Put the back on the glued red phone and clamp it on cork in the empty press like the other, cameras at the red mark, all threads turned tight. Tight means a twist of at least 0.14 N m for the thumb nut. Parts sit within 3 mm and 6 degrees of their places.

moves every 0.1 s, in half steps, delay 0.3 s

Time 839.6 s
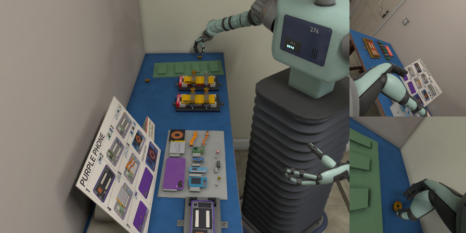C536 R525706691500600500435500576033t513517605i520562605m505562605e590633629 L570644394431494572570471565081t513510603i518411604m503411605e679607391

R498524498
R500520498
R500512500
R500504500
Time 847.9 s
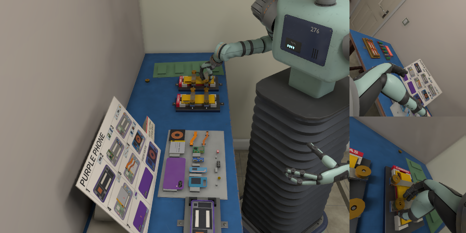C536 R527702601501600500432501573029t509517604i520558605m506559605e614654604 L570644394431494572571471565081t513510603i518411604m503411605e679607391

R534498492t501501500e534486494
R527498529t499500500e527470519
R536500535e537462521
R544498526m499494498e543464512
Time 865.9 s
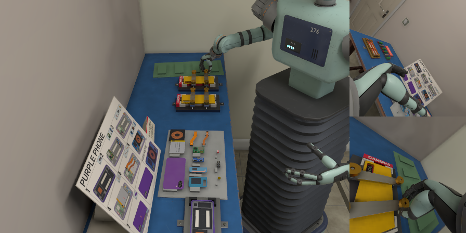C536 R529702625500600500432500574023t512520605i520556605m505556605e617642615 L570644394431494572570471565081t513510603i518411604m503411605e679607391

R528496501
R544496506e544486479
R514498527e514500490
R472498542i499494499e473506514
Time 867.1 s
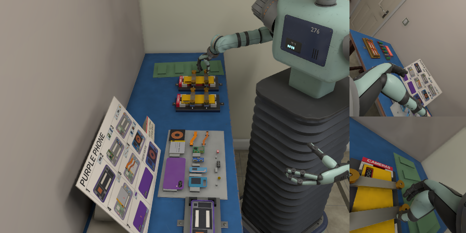C536 R524702625500600500432500574032t512515605i520559605m505559605e613646613 L570644393431494572571471565081t513510603i518411604m503411605e679607391

R538500535t499499500m499495499
R544500526m499493499
R510498534e503474519
R470498541i499492499m500499500e465488534
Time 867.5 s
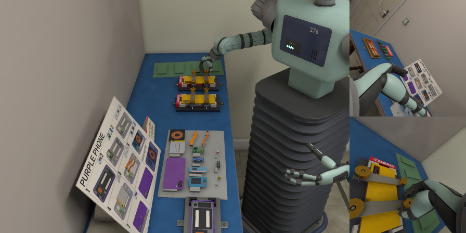C536 R530702623500600500432500573030t513520604i520559605m506565606e619645610 L570645393431494572570471565081t513510603i518411604m503411605e679607391

R461498511i500497500m500501500e466508518
R470498472i500500501e481524495
R465498467i500501500
R458498476t505503500
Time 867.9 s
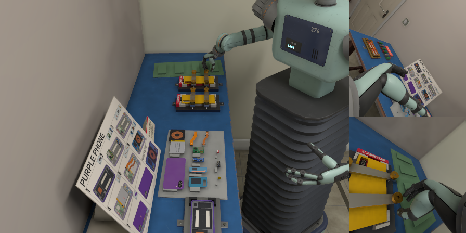C536 R532702630500600500432500574027t512519604i520560605m505558605e619640614 L571644394431494572571471565081t513510603i518411604m503411605e679607391

R490498466t506507500
R528500456t504507500
R534498490t500502500
R527498529t499500500
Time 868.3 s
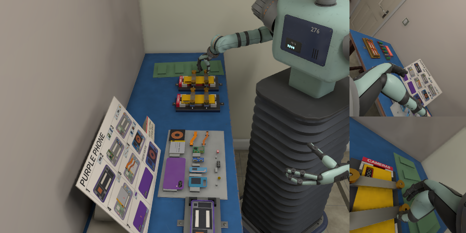C536 R525702625500600500432500574032t511515605i520559605m505560605e613646613 L570645393431494572571471565081t513510603i518411604m503411605e679607391

R538500535m499495499
R544498526t499499500m499493499
R510498536i499494500m499494499e505474519
R470498543i499491500m500499500
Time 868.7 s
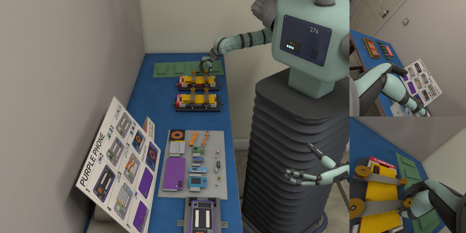C536 R530702623500600501432500573030t514520604i520560605m506565606e619645611 L570645393431494572570471565081t513510603i518411604m503411605e679607391

R464498510i500497500m500501500
R471500470
R463500467i500501500
R458498476t504502500
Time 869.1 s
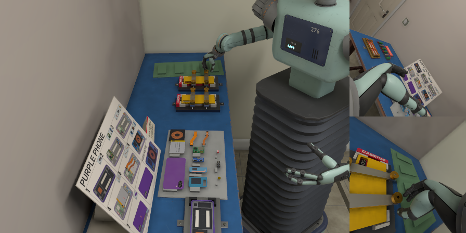C536 R532702630500600500432500574027t513519604i520560606m505558605e619640614 L571644394431494572571471565081t513510603i518411604m503411605e679607391

R490498466t505507500
R528498456
R534498490t501502500
R527498531e522468514
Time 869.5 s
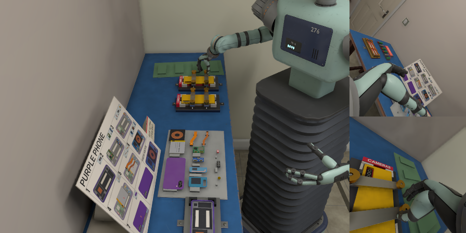C536 R525702625500600500432500574032t511515605i520559606m505559605e613646614 L570645393431494572571471565081t513510603i518411604m503411605e679607391

R538500535t499499500m499495499
R544500524m499493499
R510498534
R470498543i499491499m500499500
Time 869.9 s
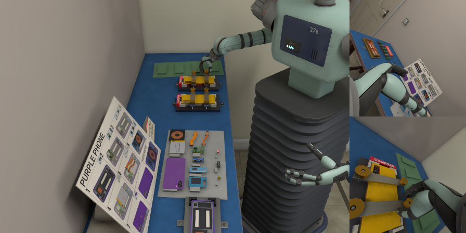C536 R530702623500600500432500574030t513520605i520559606m506565606e619644612 L570645393431494572570471565081t513510603i518411604m503411605e679607391

R461498511i500497499m500501500
R471500470
R465498467i500501500
R458496476t504502500
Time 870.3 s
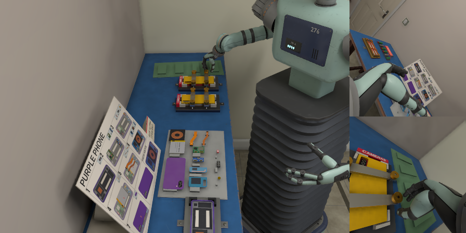C536 R532702630500600500432500574027t513519605i520560606m505558605e619640615 L571644394431494572571471565081t513510603i518411604m503411605e679607391

R488498465t505507499e493514493
R528500456t503507499
R536500490t501502500
R527498529
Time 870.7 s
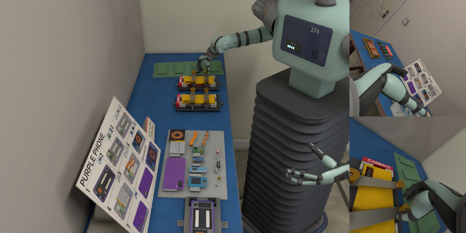C536 R525702625500600500432500574032t511514605i520559605m505559605e613645614 L570644393431494572571471565081t513510603i518411604m503411605e679607391

R538498535t499499500
R544498526m499493498
R510500534m500495499
R470498543i499492499m500499500
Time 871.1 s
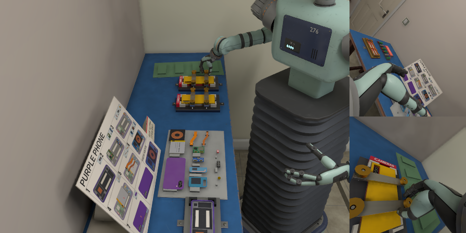C536 R530703623500600500432500573030t513520604i520560605m506565606e619643612 L570645393431494572570471565081t513510603i518411604m503411605e679607391

R461498511
R471500470i500499500m500501500e480518500
R465498467i500501500m500501500e472524499
R456496476t504502500e463526502
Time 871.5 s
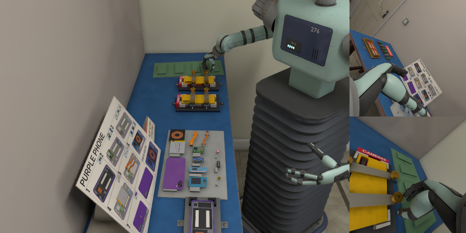C536 R532703630500600500432500574027t513519604i520560605m505558605e619640615 L571644394431494572571471565081t513510603i518411604m503411605e679607391

R488498465t505507500
R528500456t504507500
R536498490t501502500
R527498529
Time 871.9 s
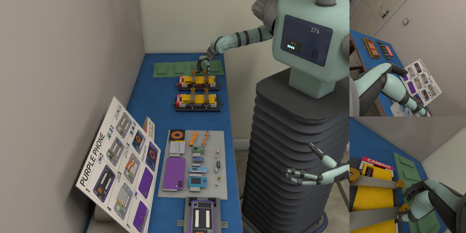C536 R525703625500600500432500574033t511514605i520559605m505559605e613644615 L570644393431494572571471565081t513510603i518411604m503411605e679607391

R538500535t499499500
R544498526m499493499
R510498534i499494500m500495499
R470498543i499491499m500499500e464490532
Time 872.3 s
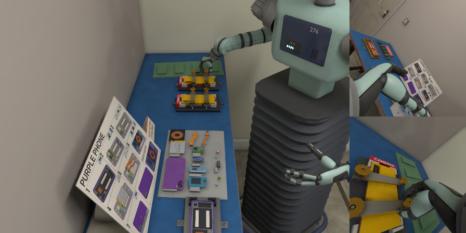C536 R530703623500600500432500573030t514520604i520560605m506565606e618643613 L570645393431494572570471565081t513510603i518411604m503411605e679607391

R463498512i500497500
R471498470
R463498467i500501500m500501500
R456498476
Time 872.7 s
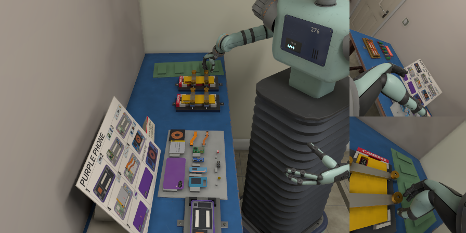C536 R532703630500600500432500574027t513519604i520560605m505558605e619639616 L571644394431494572571471565081t513510603i518411604m503411605e679607391

R488498465t505507500
R528500456t503506499
R536500490t501502500
R527498529
